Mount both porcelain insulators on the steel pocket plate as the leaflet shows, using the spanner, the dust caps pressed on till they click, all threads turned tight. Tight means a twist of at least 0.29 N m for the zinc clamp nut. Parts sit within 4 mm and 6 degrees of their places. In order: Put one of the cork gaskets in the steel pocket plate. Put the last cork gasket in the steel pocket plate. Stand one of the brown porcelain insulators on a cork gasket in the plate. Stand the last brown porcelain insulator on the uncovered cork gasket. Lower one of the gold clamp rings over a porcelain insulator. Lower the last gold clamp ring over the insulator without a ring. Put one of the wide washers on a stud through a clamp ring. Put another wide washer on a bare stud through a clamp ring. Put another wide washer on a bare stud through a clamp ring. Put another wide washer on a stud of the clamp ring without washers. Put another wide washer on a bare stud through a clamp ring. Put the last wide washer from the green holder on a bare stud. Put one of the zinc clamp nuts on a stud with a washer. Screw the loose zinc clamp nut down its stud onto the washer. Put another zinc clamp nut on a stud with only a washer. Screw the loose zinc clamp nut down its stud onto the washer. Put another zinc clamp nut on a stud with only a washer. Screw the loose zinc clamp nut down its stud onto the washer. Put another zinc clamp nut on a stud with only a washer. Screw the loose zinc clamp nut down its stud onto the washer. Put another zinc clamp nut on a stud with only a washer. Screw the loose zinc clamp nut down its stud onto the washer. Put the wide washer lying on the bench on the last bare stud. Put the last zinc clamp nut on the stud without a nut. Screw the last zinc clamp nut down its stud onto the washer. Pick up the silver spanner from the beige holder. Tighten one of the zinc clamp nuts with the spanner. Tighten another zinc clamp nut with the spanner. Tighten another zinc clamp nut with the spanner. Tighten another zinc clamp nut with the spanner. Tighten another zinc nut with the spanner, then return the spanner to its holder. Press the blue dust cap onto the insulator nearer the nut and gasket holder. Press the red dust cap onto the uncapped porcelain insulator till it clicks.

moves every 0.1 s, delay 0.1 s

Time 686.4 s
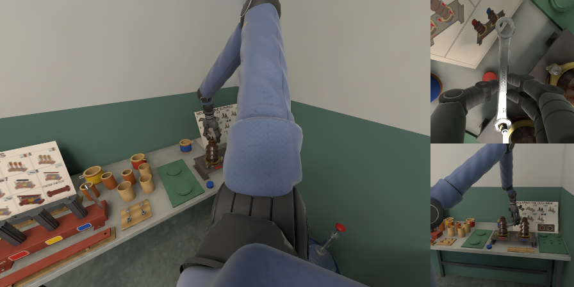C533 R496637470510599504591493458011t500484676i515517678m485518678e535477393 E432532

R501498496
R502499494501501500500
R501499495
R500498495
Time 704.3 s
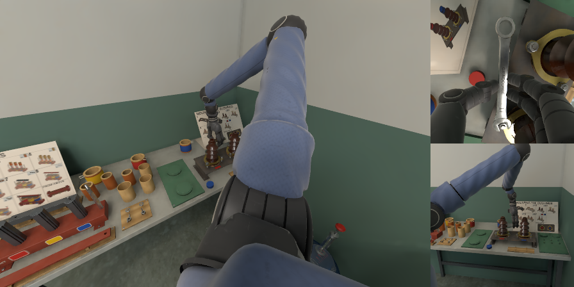C533 R502638461511599502572493431011t500484676i515517678m485518678e560490395 E432532

R504498496500505500500
R503497496500505500500
R503497496500505500500
R503498496500505500500
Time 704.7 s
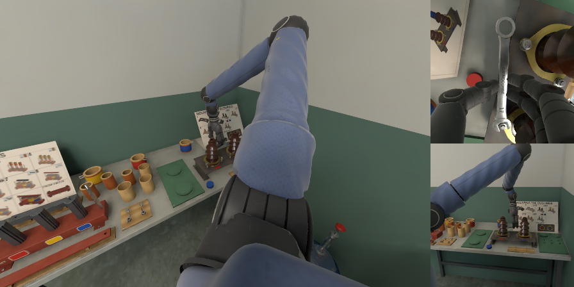C533 R504638460511599501566493425011t500484676i515517677m485518678e561491395 E432532

R504498496500505500500
R504498496500505500500
R503497496500505500500
R503497495500505500500
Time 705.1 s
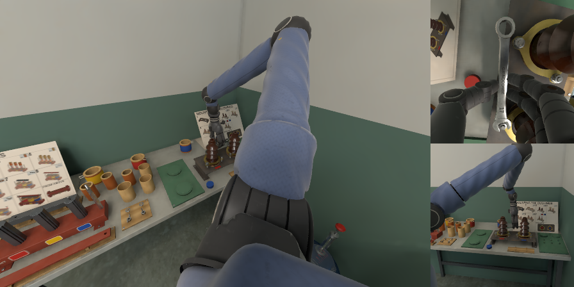C533 R505638459511599500561493421011t500484676i515517677m485518678e563491394 E432532

R503498495500505500500
R503498496500505500500
R503498496500505500500
R503498496500504500500
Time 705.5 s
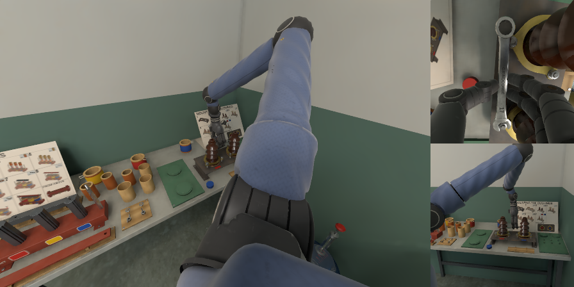C533 R506638458511599499554493416011t500484676i515517677m485518678e565491394 E432532

hold
R501498498500501500500
hold
hold
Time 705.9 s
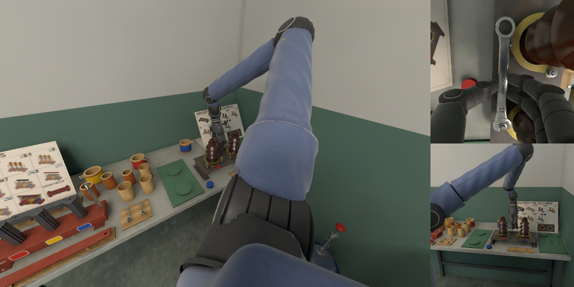C533 R506638457511599499552493415011t500484676i515517677m485518678e565492394 E432532

R500497501499499499500
R501497504498498498500
R505496508498498499500
R508493512499496500500
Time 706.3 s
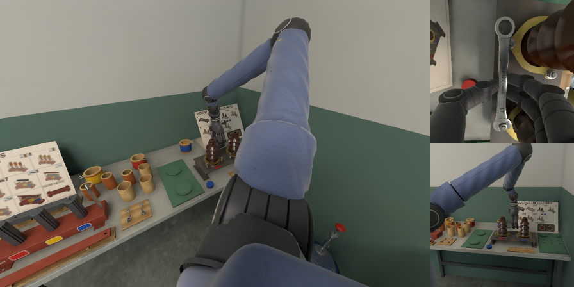C533 R507638459513599497554490417011t500484676i515517677m485518678e563492395 E432532

R499480516501483504500
R486467517501469508500
R473464514501461509500
R464470509500458508500
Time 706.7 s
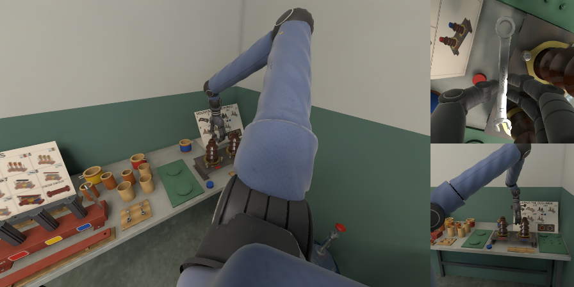C533 R499625468503600501588498453011t500484676i515517677m485518678e561485391 E432532

R457483502499458504500
R451492497499456502500
R447498492500456501500
R448501489501456501500
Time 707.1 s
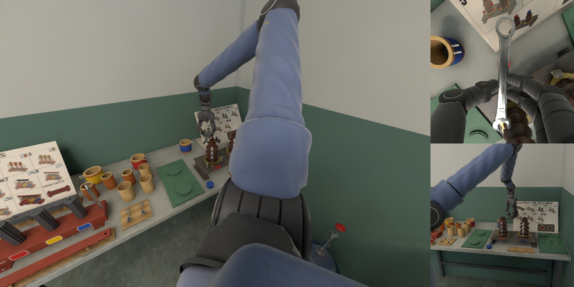C533 R480622467501600500600499509011t500484676i515517677m485518678e544478392 E432532

R455509484501456499500
R463518480501457497500
R471529476502457496500
R479535474503460496500
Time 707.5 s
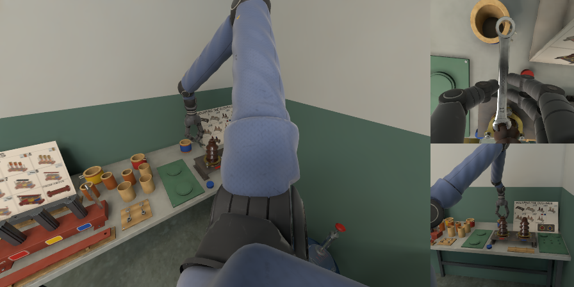C533 R463631459505600503572494569011t500484676i515517677m485518678e522475392 E432532

R487529477503469497500
R493517484502480498500
R498507491501490500500
hold
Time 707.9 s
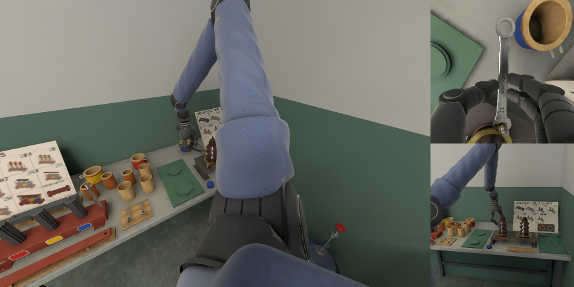C533 R459641453508599508544489589011t500484676i515517677m485518678e512474392 E432532

hold
R501498498500500500500
R503498498
R505498498
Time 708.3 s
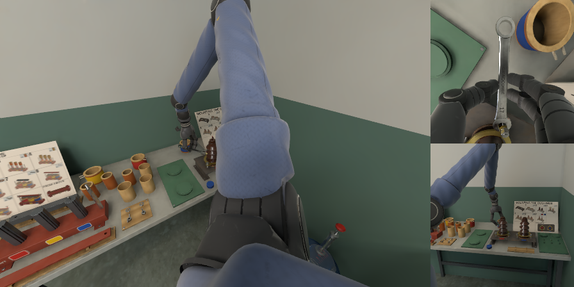C533 R460641452507599508544490589011t500484676i515517677m485518678e513474392 E432532

R506497498
R506497498
R505498498
R504498498
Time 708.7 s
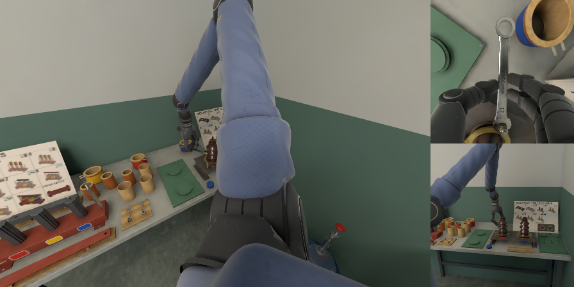C533 R462641452507599508544490589011t500484676i515517677m485518678e514474391 E432532

R504498498
R504498498
R505498498
R506497498
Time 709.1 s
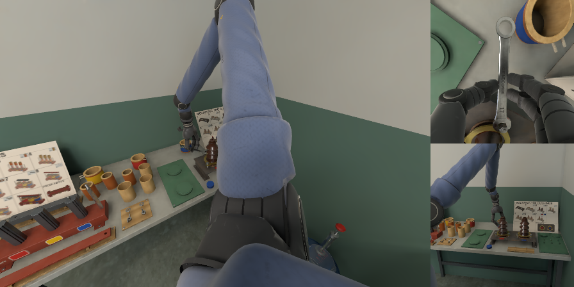C533 R463641452507599508544490589011t500484676i515517677m485518678e516474391 E432532

R507497498
R506498498
R503498498
hold
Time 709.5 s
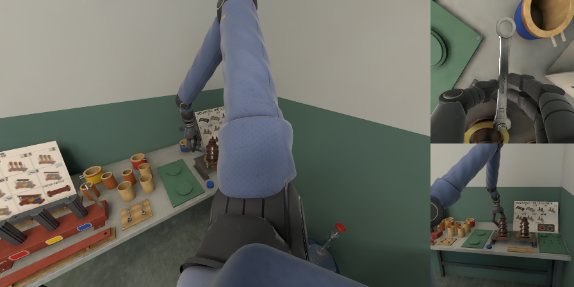C533 R465641451507599508544490589011t500484676i515517677m485518678e517473391 E432532

hold
R501498499500501500500
R502498501500503500500
R503498503500505500500
R503497503500506501500
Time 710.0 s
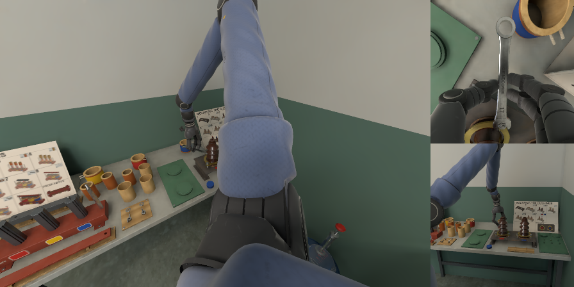C533 R466641453507599507549490587011t500484676i515517677m485518678e518474391 E432532

R502497503500506501500
R503497503500505500500
R502498503500505500500
R502498503500505500500
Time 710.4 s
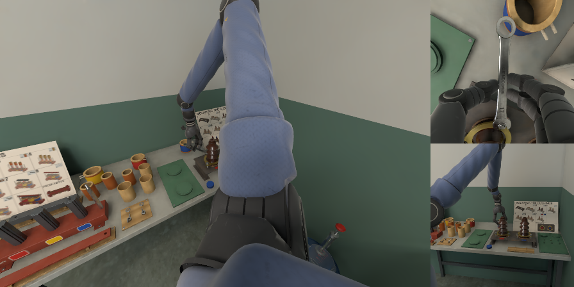C533 R467641454507600506556491582011t500484676i515517677m485518678e519475392 E432532

R503498503500505500500
R503498503500505500500
R503497503500506500500
R503497503500506500500
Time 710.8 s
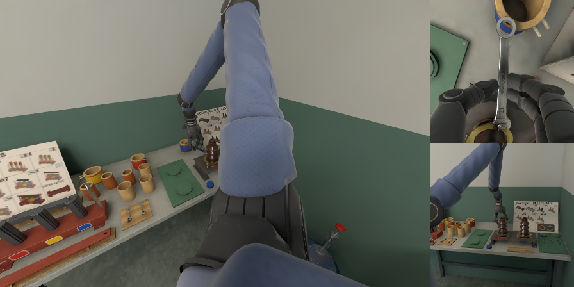C533 R468641456508600505563491577011t500483676i515517677m485518678e520477393 E432532

R503498502500505500500
R503498502500505500500
R503497503500505500500
R503497503500505500500
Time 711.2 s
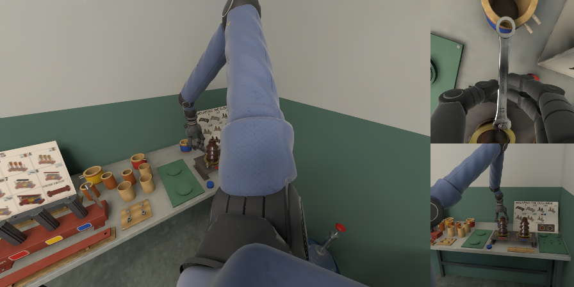C533 R469641458508600504569491572011t500483676i515517677m485518678e521478394 E432532

R504497502500506500500
R504498502500506500500
R503498502500505501500
R503498502500505501500
